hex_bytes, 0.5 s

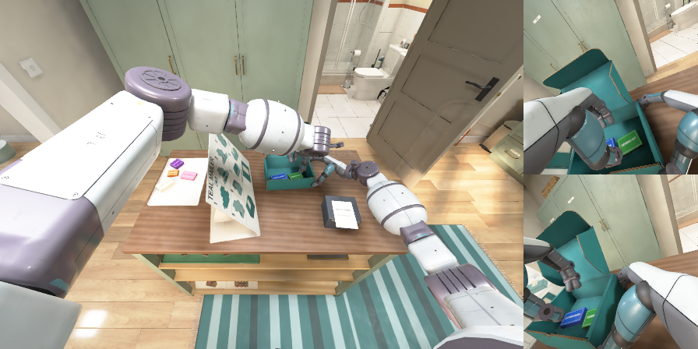R 229 660 631, -86 50 -7, -8 1 100, 119, tips 22 -22 147, 30 142 146, 5 140 148. L 159 586 611, -1 100 4, 30 4 -95, 51, tips 22 -22 153, 30 -93 154, 6 -94 155. Base. Head 0 47. Camera 1546, 0 73 68, 100 0 0

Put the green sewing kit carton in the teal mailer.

8008008008008008000007EE8057F48008008008008008004FA9073607FA814812934800800800800800800800800800800800800800800
